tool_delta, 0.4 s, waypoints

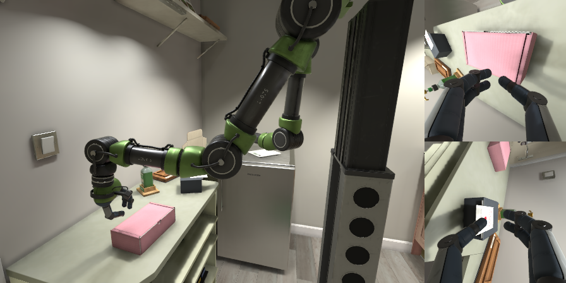R -8 408 1213, -80 38 -47, -34 -93 -16, 28, tips 0 -23 145, 12 22 147, -12 22 147. L -299 399 728, 17 82 55, -35 57 -74, 12, tips 0 14 145, 12 -15 146, -12 -15 146. Base. Camera 540, 0 23 97, 100 0 0

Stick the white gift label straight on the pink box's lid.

R484493488492494497500t500500500i500500500m500500500 L499500500500500500502t500502501i500500501m500500501 B500500500
